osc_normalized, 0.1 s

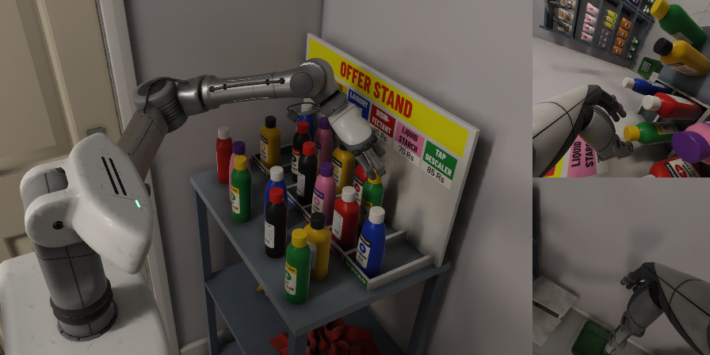R 489 -465 436, 0 0 -100, 100 0 0, 104, tips 9 -10 133, 25 112 135, 7 113 135, -11 113 131. L 691 287 205, 53 -5 -85, 10 99 0, 47, tips 13 -19 134, 25 -82 135, 7 -82 135, -11 -44 71. Base. Camera 68 -439 826, 37 73 -58, 89 -45 0

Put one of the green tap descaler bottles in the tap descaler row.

[0.000, 0.000, 0.000, 0.000, 0.000, 0.000, -1.00, 0.000, 0.000, 0.000, 0.000, 0.000, 0.000, 0.000, 0.000, 0.000, 0.000, 0.000, 0.000, 0.027, -0.004, -0.024, 0.000, 0.000, 0.000, 0.12, -0.003, -0.006, 0.001, 0.000, 0.000, 0.000, 0.003, 0.014, 0.004, 0.000, 0.000, 0.000, 0.000, 0.000, 0.000]
